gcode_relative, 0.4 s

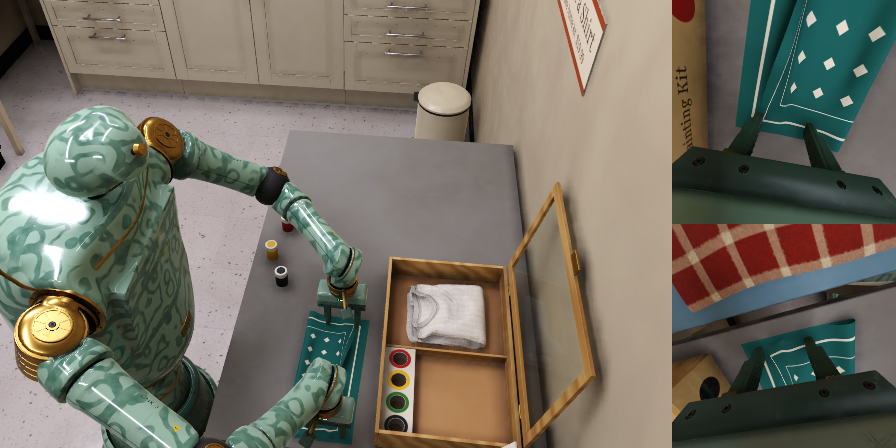R 470 -136 14, 1 3 -100, -100 3 0, 56. L 470 145 14, 0 -4 -100, -100 1 0, 57. Base. Camera 579 -725 1261, -10 69 -72, 99 13 -1

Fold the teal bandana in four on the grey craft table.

T1 G91 G1 X4.2 Y-1.1 Z-0.2 A0.1 B-0.1 C-0.4 S63.2
T2 G91 G1 X4.5 Y0.5 Z0.1 A0.1 B-0.1 C0.0 S66.1
